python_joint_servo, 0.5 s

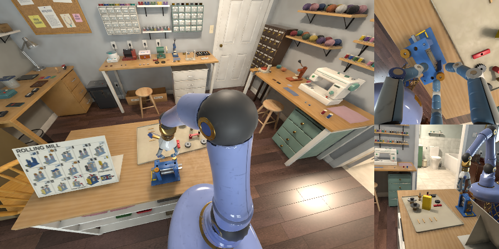R joints -23 13 2 122 9 42 73, 395 181 184, 1 12 -99, 57 -82 -10, 40, tips 0 -28 146, 24 15 147, -24 14 147. Torso joints 578. Base. Camera 19 137 784, 69 -12 -72, -17 -98 0
arm.servo_j([-0.393, 0.229, 0.032, 2.134, 0.156, 0.727, 1.278])
arm.gripper.move(0.040)
arm.move_thumb(0.000, -0.028, 0.146)
arm.move_index(0.024, 0.015, 0.147)
arm.move_middle(-0.024, 0.014, 0.147)
torso.move(0.578)
base.move(0.000, 0.000, 0.000)

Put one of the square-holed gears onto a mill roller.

arm.servo_j([0.169, 0.461, 0.150, 1.963, 0.500, 0.766, 0.057])
arm.move_index(0.024, 0.014, 0.146)
